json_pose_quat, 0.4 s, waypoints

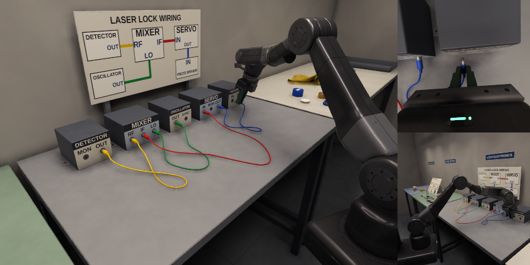R 814 -24 49, 31 14 -94, 41 -91 0, 12. Base. Camera -213 598 462, 83 -33 -44, -37 -93 0
{"arm": {"position": [0.814, -0.024, 0.049], "rotation": [0.038, -0.963, -0.205, -0.171], "gripper": 0.012}, "base": [0.000, 0.000, 0.000]}

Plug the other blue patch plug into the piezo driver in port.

{"arm": {"position": [0.827, -0.018, 0.049], "rotation": [0.038, -0.963, -0.205, -0.172], "gripper": 0.000}, "base": [0.000, 0.001, 0.000]}
